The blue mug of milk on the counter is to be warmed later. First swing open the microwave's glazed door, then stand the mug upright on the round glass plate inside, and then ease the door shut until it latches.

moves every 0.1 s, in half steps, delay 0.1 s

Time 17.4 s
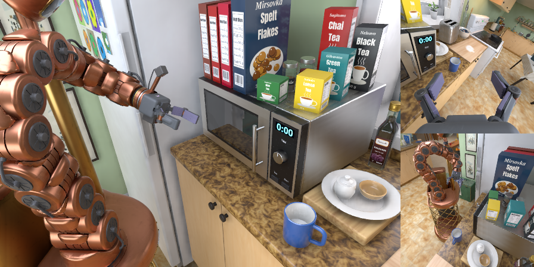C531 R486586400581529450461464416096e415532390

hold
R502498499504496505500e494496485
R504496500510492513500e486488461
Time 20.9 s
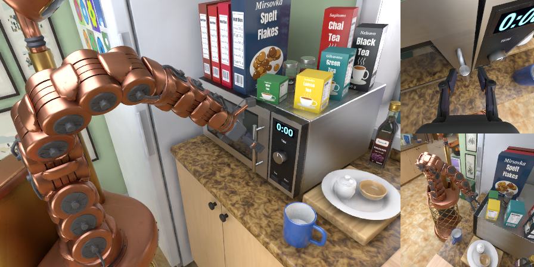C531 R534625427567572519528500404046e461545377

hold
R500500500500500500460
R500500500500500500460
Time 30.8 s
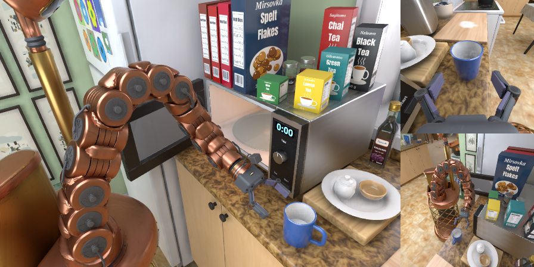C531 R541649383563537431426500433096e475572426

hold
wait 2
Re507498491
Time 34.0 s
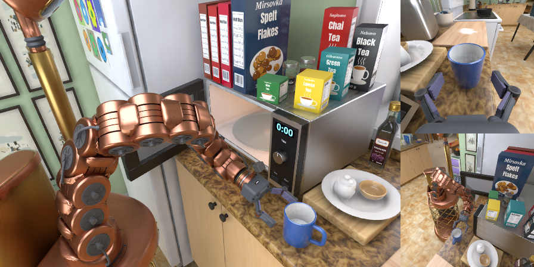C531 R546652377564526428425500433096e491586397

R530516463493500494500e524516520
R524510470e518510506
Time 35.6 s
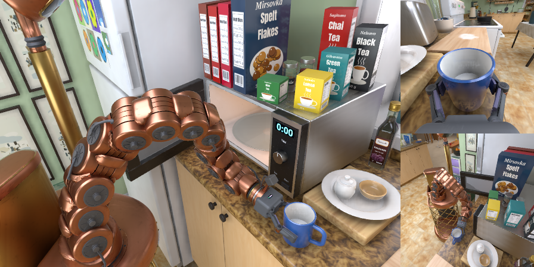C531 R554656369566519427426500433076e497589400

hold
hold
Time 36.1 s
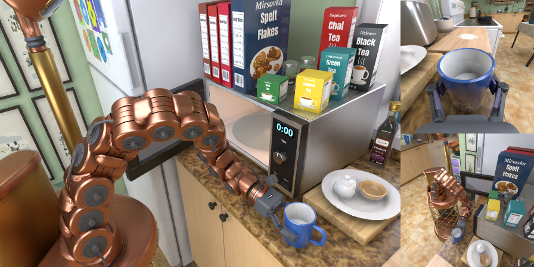C531 R554656369566519427426500433076e497589400

R482450519500496500500
R471438534500490500500
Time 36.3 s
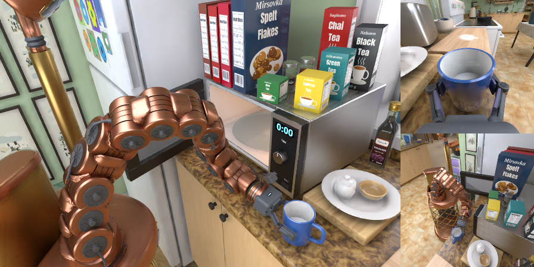C531 R553653369566520427426500433076e495587400

R457430548499488498500e441436529
R450432560499486498500e432438540
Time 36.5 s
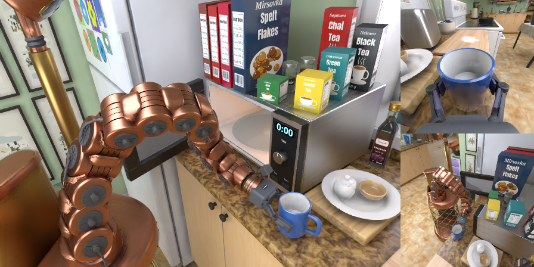C531 R550647373568520430428500430076e491581400

R444436569499484498500e423440550
R442442568500484500500e422444542
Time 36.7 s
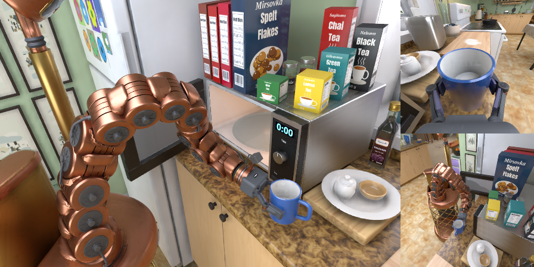C531 R545640379572519434432500426076e483574405

R442442572499482498500e423450533
R440448573500482500500e413452541
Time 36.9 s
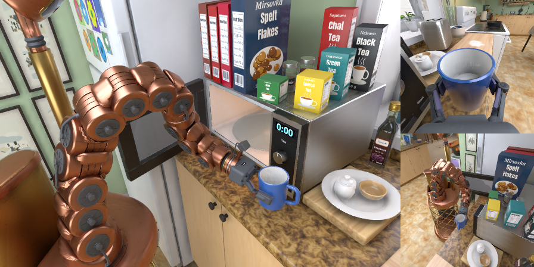C531 R539634387576519438437500422076e475568409

R444450578500480500500e412456539
R446454583500478500500e423462524
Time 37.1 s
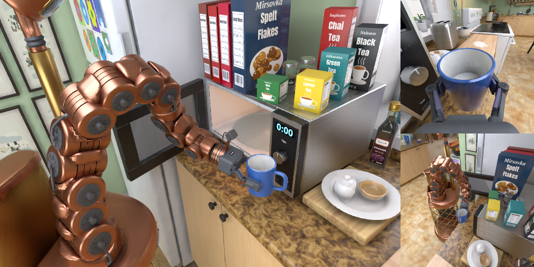C531 R532629394580519444443500418076e466562413

R452456587500476500500e433468515
R462460594501472497500e436472514
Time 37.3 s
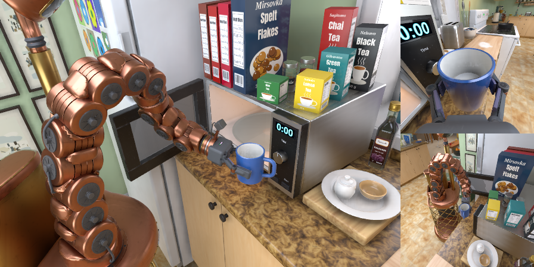C531 R526624403584520450449500414076e457558415

R477472599500466500500e444482517
R491482602500462500500e454488519
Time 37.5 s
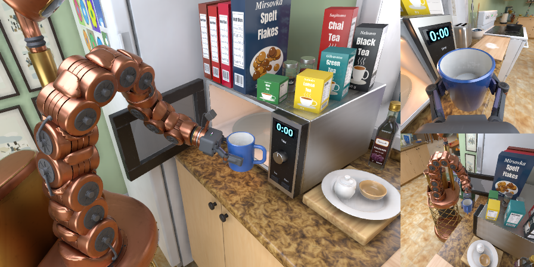C531 R522620413589519459458500409076e451555417

R508492596500460500500e465496521
R521502591502460499500e477504523
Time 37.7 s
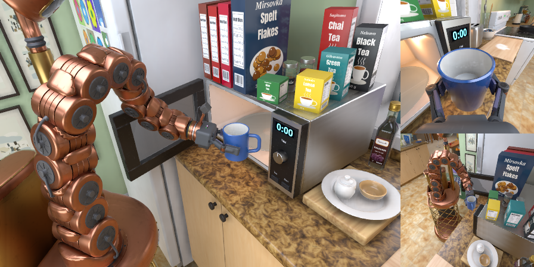C531 R521618423594519470470499405076e446554419

R531508578502464499500e490510522
R532514565500468500500e501514519
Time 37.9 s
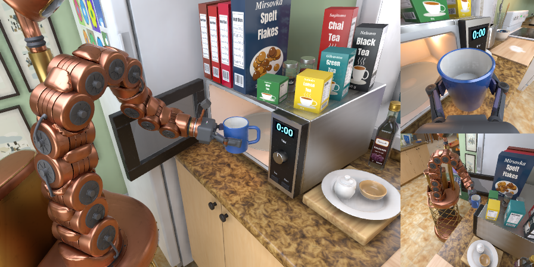C531 R523619433597519484484500401076e443554422

R527514547500474500500
R519510529500482500500
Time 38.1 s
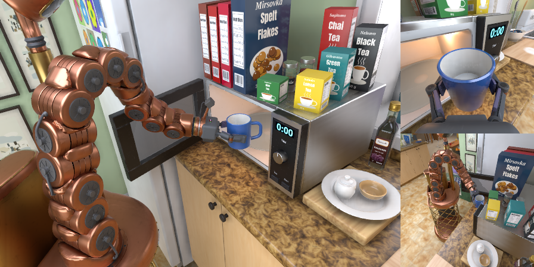C531 R526620440598519495495500400076e443556424

R511506515
hold
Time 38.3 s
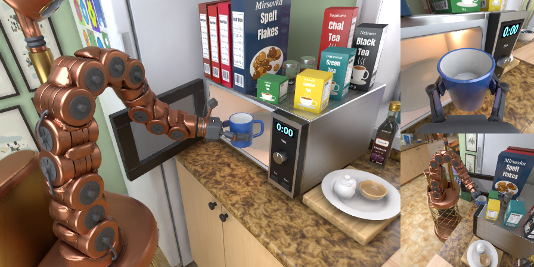C531 R528622443598519501501500400076e444557425

hold
hold
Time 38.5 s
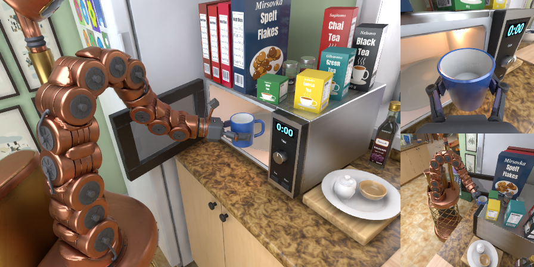C531 R529622444598519502502500400076e444558425

hold
R506506515500494500500
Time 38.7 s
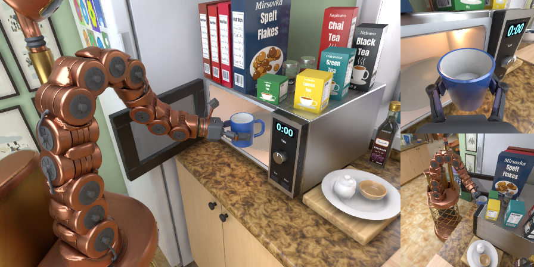C531 R529622444598519502503500400076e444557425

R511514532500488500500
R518526553500482500500
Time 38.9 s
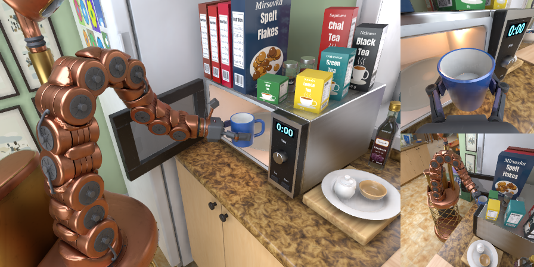C531 R529623445598519504504500400076e445558426

R522532567500478500500e529530527
R526540576500474500500e538536528
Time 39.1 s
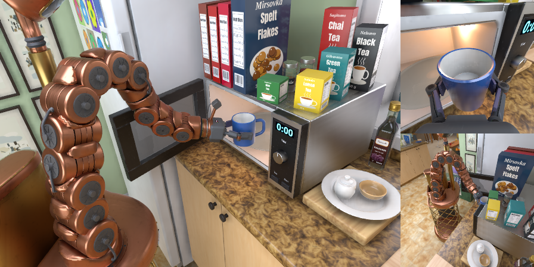C531 R531625450598519510510500400076e446560429

R526544576501472502500e540540529
R526544576501472502500e542540528
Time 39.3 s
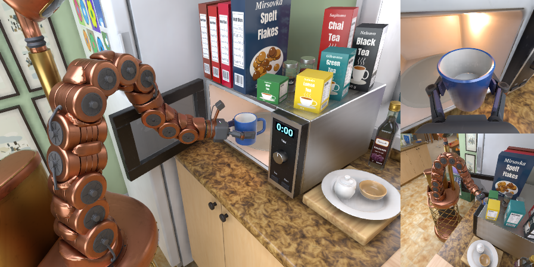C531 R534629458597519518518500402076e450564432

R527544575500474500500e546542526
R532536576500474500500e546538522
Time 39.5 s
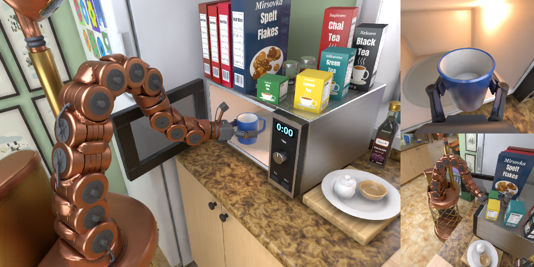C531 R537634466594519527528500404076e455569435

R533526573500476500500e543532519
R536512559500482500500e538522512
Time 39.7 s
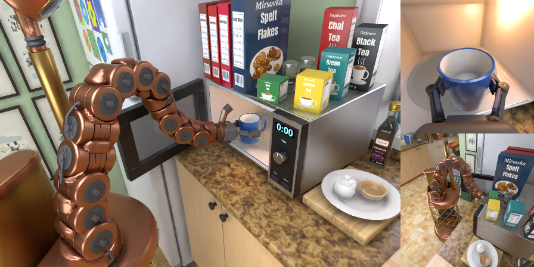C531 R541639474592519535536500407076e460573438

R534504540500488500500
R530502524
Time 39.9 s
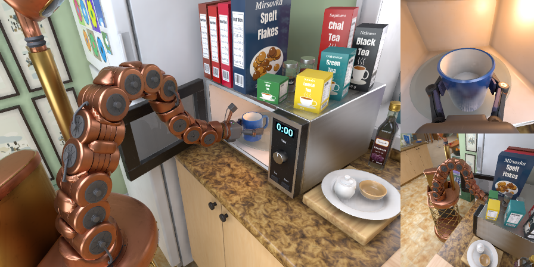C531 R544640481589519541542500409076e464576440

R523504514
R514508507
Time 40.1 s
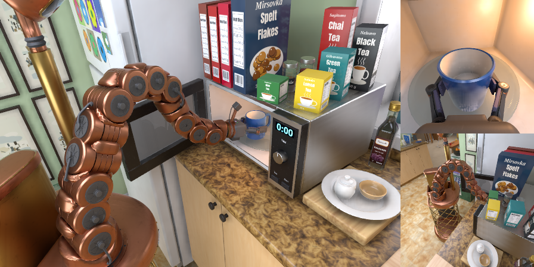C531 R548641484588519543544500410076e466577441

R508510503e501514513
R503506501
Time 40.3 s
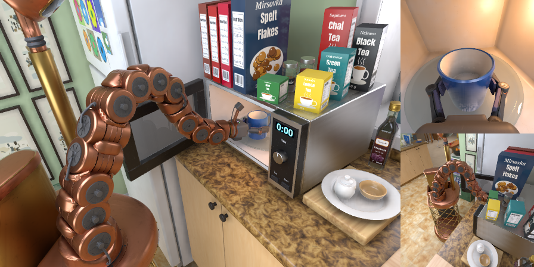C531 R550642485588519543544500410076e468579441

hold
hold
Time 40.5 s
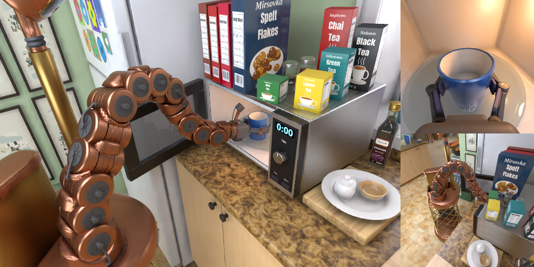C531 R550643485588519544544500410076e468580442

R500502500500500500520
hold
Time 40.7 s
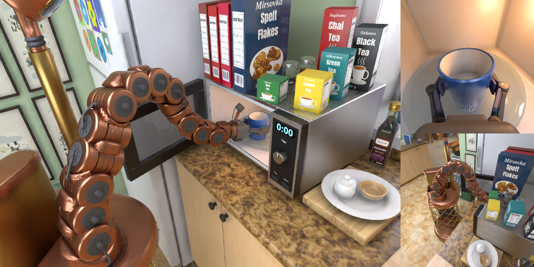C531 R550643485588519544544500410076e467580442

hold
hold
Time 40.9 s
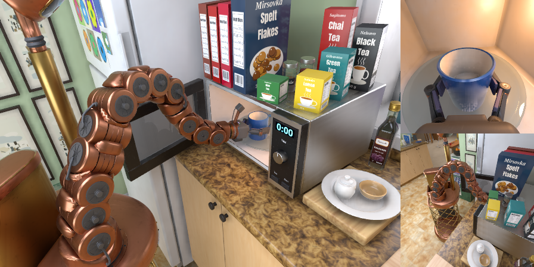C531 R550643485588519544544500410082e468580442

hold
hold
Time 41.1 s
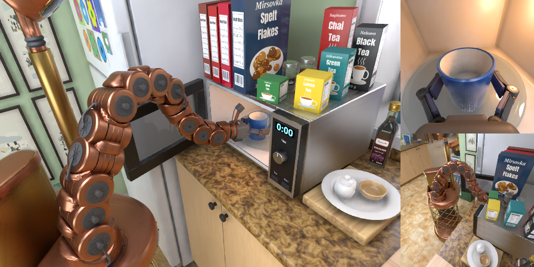C531 R550643485588519544544500410095e468580442

R490498491
R472496479498502501500
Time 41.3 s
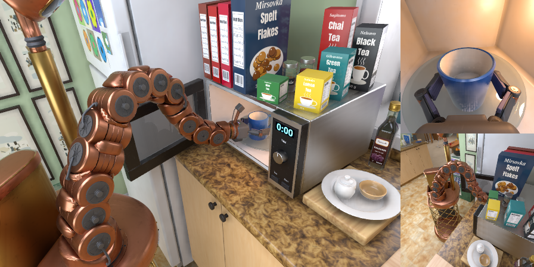C531 R550643485588519544544500410096e468580442

R455492460499508503500
R446490440499514507500
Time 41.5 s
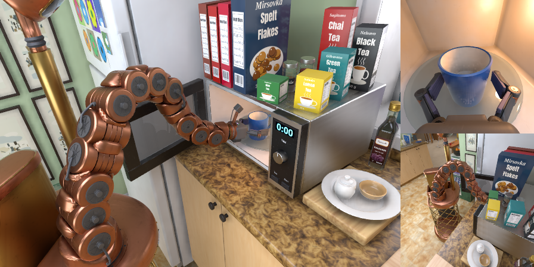C531 R547643483588519543544500410096e466579442

R449492421496522510500
R461496408493530514500e454460478
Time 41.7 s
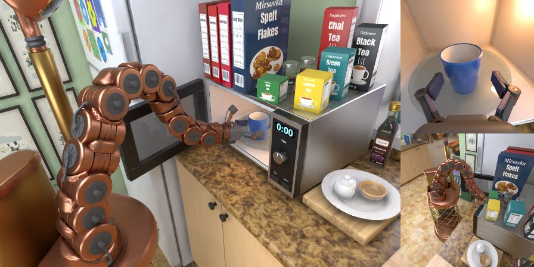C531 R542641478590521539540501408096e460575440

R477496405495536515460e465460478
R489498407496536517460
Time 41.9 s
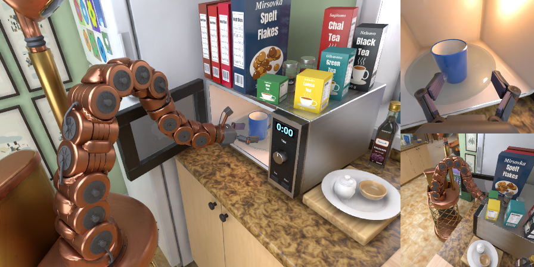C531 R537641468592526530531500405096e455571437

R488494414498536520460
R480488422499534524460
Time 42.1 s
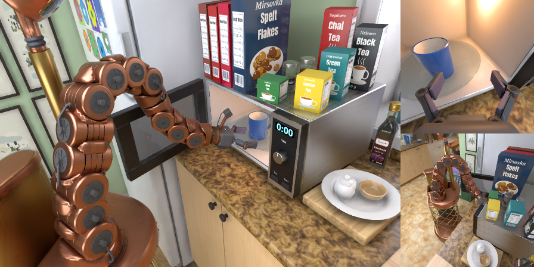C531 R536641458593531518519500402092e453567435

R466478449501524528460e464440465
R446464486505510533460e456428451
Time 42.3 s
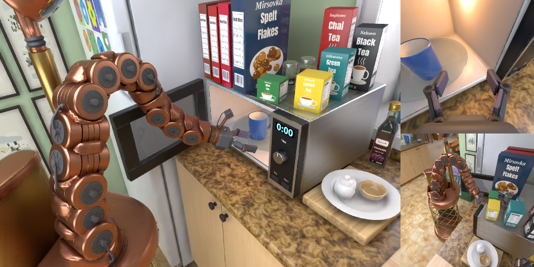C531 R534639450592539507507501400076e449563433

R432448520507496532460e449422441
R427438542506482526460e456426432
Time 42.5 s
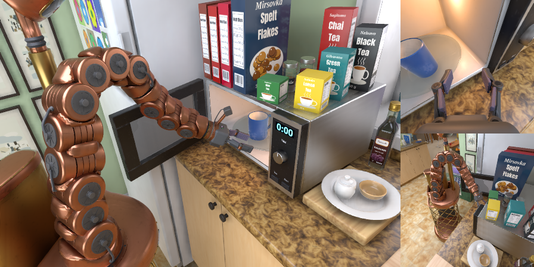C531 R529636448587549503502503400058e445556428

R424434547504474520460
R423430543501468513460
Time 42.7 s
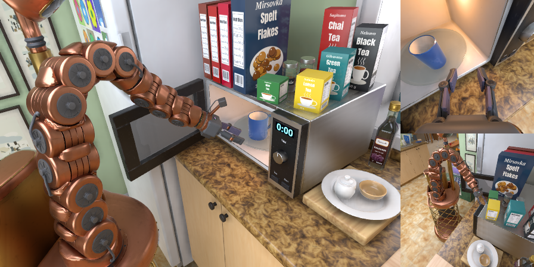C531 R521630452582556509507506400040e440548421

R422428537499464507500
R424424532496462502500
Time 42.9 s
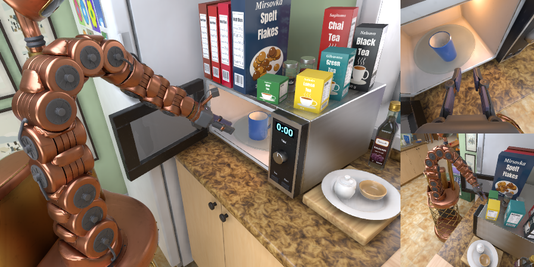C531 R513622456578560518517507402022e436542413

R426426529497460499500e483466407
R425426527498460496500e488474410
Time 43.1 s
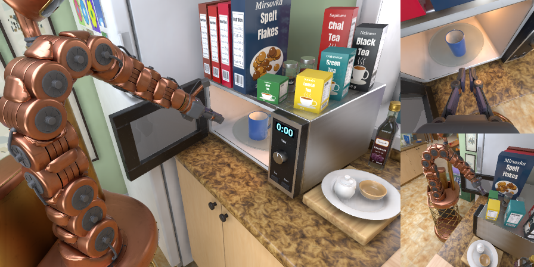C531 R505614460575561528530506405004e433537404

R425426527498460494500e496480413
R420428532497462497500e507486423
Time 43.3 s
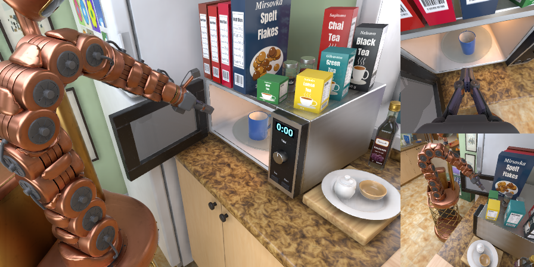C531 R497607462571560538543505410000e431534394

R416434538496464500500e517492438
R411444542496466502500e526498459
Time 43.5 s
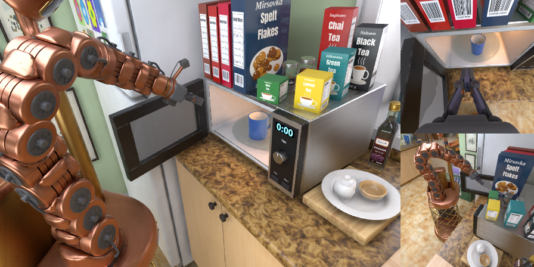C531 R489599465566559546555503417000e431532386

R410454549493470505500
R408462554492476508500
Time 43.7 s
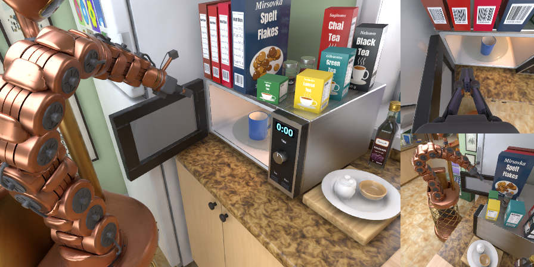C531 R480593470560560553565502424000e434532381

R405480558489480511500
R403496558486484513500
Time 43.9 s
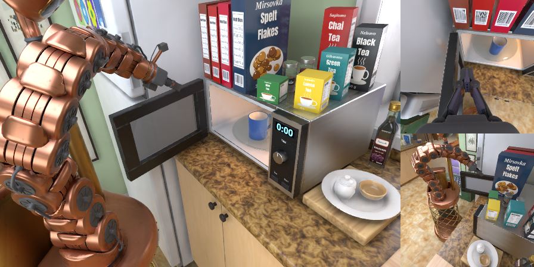C531 R470589475553564556572502430000e436532382

R414520547486486513500e500500556
R430548525488488507500e497510540
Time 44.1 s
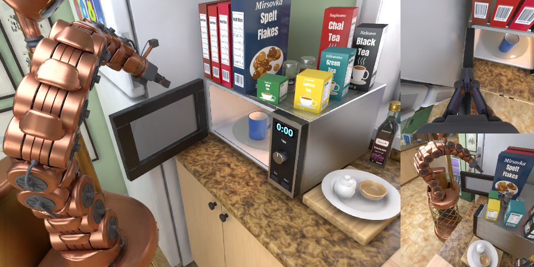C531 R460588481546569556576502435000e437531388

R456554503493490503500e495512519
R477544492496492502500e495510504
